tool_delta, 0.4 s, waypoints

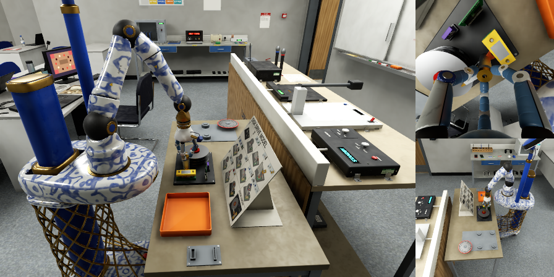R -102 606 967, 1 100 0, -93 1 -37, 27, tips 0 -22 147, 19 10 147, -18 10 146. Base. Camera 1512, 0 47 88, 100 0 0

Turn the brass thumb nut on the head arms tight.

R500501500500500401511t500495500i505503500m496503500 B500500500
